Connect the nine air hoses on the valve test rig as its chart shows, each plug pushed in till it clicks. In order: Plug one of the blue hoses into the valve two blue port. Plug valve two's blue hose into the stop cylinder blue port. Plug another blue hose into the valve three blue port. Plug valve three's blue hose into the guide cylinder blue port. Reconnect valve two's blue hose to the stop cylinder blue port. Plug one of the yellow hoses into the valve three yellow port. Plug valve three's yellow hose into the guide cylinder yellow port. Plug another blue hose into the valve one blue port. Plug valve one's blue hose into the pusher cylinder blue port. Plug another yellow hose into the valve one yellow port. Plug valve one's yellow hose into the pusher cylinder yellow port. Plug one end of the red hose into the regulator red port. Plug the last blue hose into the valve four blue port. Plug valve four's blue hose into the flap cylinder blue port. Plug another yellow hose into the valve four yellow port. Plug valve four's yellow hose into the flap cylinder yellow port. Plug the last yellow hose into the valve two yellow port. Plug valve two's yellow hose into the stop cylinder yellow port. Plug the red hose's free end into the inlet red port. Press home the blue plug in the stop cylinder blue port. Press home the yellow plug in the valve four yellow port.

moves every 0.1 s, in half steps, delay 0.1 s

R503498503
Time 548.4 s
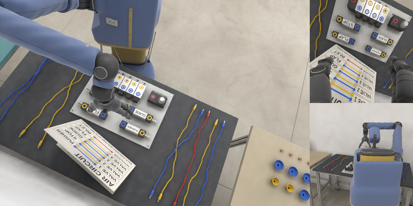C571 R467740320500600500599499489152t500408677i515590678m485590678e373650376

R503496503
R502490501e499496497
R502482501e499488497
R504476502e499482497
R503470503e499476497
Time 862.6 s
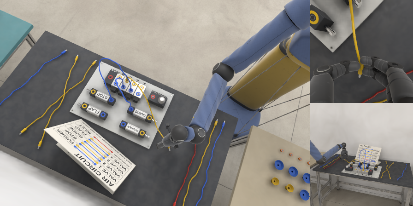C571 R543797293494600493593509537001t500486657i515505660m485513660e624759390

R491464520490472524500t500516490
R491468522490472524500
R491472522491474527500
R490474524491476531500
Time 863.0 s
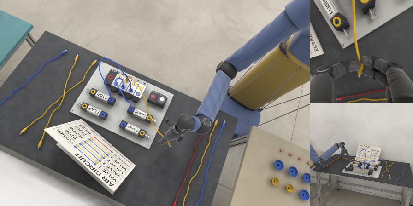C571 R540790297481596482580526554000t500486657i515505661m485512660e634765394

R493474523494480534500
R492478525496482535500
R490478524498484536500
R491482522500486537500t500517490
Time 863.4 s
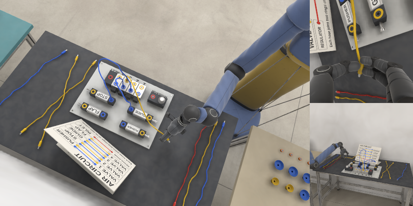C571 R537785301463589474563545563001t500486658i515505661m485512660e652770393

R493484523503490540500e586520506
R492486525504492541500i500484490e576518521
R490486524505494539500e556514537
R491486522507496540500e539510547
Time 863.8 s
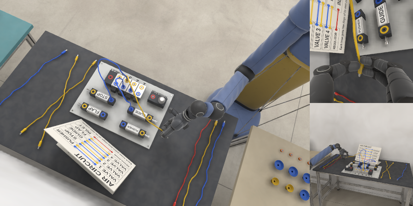C571 R534782306443577472544558568001t500486658i515505661m485513660e666774398

R491488520509498541500e518508555
R492490518512500540500e505506556
R492490518514502539500e494504550
R490490519518502536500e489500541
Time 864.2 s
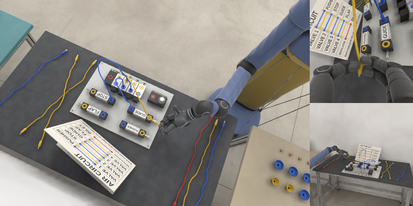C571 R531779311425561476527562574001t500486658i515505661m485512660e668775409

R491494520518504534500e489500530
R490494519521506533500e487500521
R490494519524506532500
R489494521524506530500
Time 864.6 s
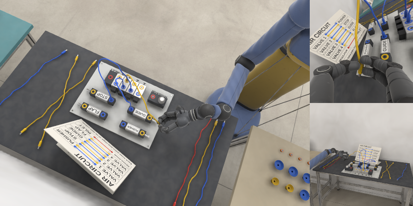C571 R528778315412544486515556582001t500485658i515505661m485512660e666775414

R489496521527508529500
R488498523528510527500
R487498521529510525500e479496489
R486498522529510523500e475494487
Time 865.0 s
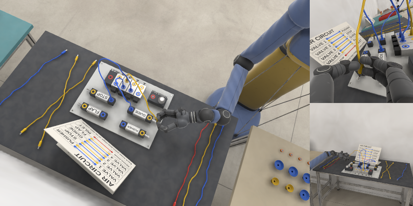C571 R525777320404528498510542590001t500485658i515504661m485512660e663775413

R484500522531512520500e475494483
R484504522532512518500
R484506522533514518500
R484508523532514516500e492498466
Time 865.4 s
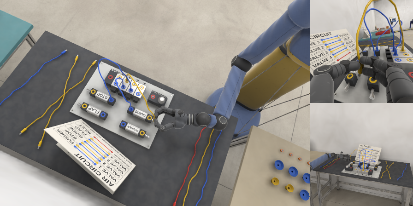C571 R521778325401513510513522597001t500485658i515504661m485512660e659774410

R478514526524510510500e507500468
R478526527515506506500e506500481
R483530521e496498494
R487528514
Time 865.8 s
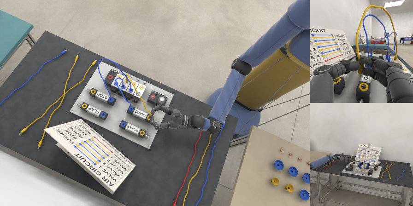C571 R516782330402504518518508598001t500485658i515504661m485512660e659774406

R495516507500500500500
hold
hold
hold
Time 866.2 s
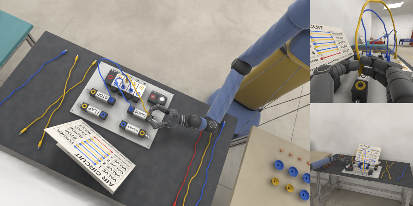C571 R515786331402504518518507598001t500485658i515505661m485512660e659774406

R502496501
hold
hold
R504500500507500494500
R510502498513500486500
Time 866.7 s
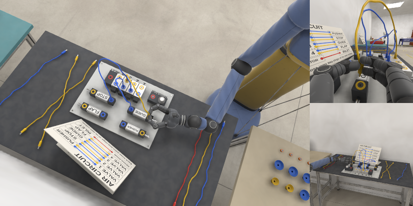C571 R515786331402505518518505598001t500485658i515505661m485512660e659774406

R510504496514500482500
R510504496513500484500
R507500499508500490500
hold
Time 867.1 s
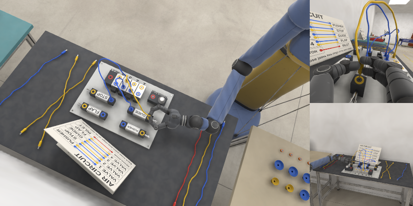C571 R517787330403514519518495598001t500485658i515505661m485512660e660774405

R502496501501500498500
hold
R502496501
hold
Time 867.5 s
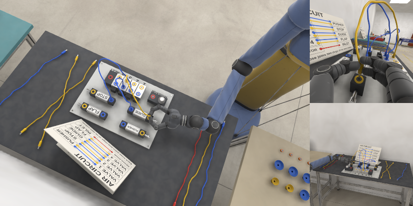C571 R516788331403515519518494598001t500485658i515505661m485512660e660774405

hold
hold
hold
hold
R503500499
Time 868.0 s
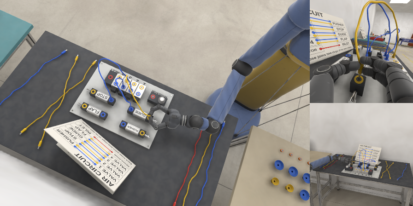C571 R516788331403515519518494598001t500485659i515505661m485512660e660774405

R503504499
R504506500
R504506500
R504506500
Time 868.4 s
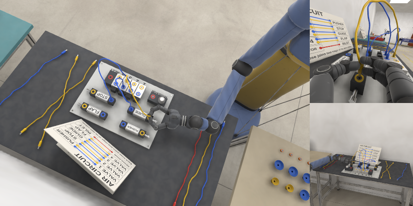C571 R516789330403515519518494598001t500485659i515505661m485512660e660774405

R502506501
R502506501
R503506499
R504510500
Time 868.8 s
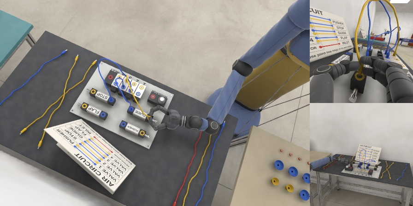C571 R517791330403515519518494598001t500485658i515505662m485512660e661774404

R502510501
hold
hold
hold
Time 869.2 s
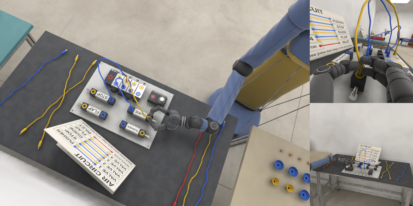C571 R517792330403515519518494598001t500485658i515505662m485512660e661774404

Rm500484492
Rt500512492i500492492m500490494
Rt500501497i500506497m500501498
Rt500493500i500514499m500508500
Rt500491501i500514499m500509501
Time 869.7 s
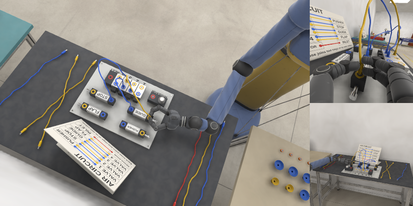C571 R517792330403515519518494598007t500484657i515513661m485515659e661774404

Rt500491502i500512498m500509501
Rt500496501i500506500m500504501
Ri500501500m500501500
R502496501499500502500t500501500e491498501
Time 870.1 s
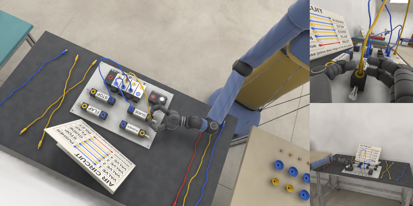C571 R516793330403515519518494598024t500476659i515523660m485522660e661774404

R500498500494500508500e488498502
R496498500492500514500
R497496501493500512500
R499496502
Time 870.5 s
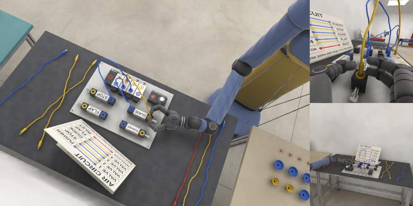C571 R516793330402509518518500598023t500477659i515522660m485522660e660774405

R502496501
hold
Rt500504500i500496500m500496500
Rt500505500i500495500m500495500
